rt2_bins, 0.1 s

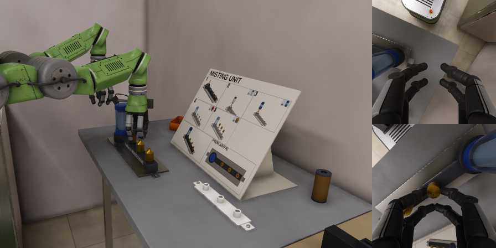R 535 43 58, -1 0 -100, 57 82 0, 20, tips 18 -19 146, 18 18 146, -18 7 142, -18 -5 142. L 472 302 130, 0 0 -100, -36 93 0, 25, tips 19 20 146, 18 -21 147, -18 -20 147, -18 20 146. Base. Camera 203 -899 418, 46 84 -30, 88 -47 4

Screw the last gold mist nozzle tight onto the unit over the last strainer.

0 125 126 128 128 128 84 244 128 128 128 128 128 128 128 128 128 128 128 128 128 128 128 128 128 128 205 128 128 128 128 128 128 128 128 128 128 128 128 128 128 128
